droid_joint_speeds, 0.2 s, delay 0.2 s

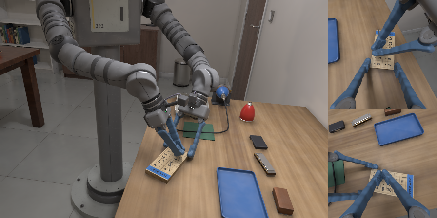R joints 68 5 -65 43 87 -70 0, 757 14 847, 32 39 -86, 77 -64 0, 0. L joints 54 17 -51 61 -132 70 -53, 718 39 824, 31 -53 -78, -86 -51 0, 74. Camera 1280 -342 1303, -78 44 -45, 46 89 6

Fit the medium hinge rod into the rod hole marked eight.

[0.00, 0.00, 0.00, 0.00, 0.01, 0.00, 0.00, 0.85, 0.00, 0.00, 0.00, 0.00, 0.00, 0.00, 0.00, 0.52]
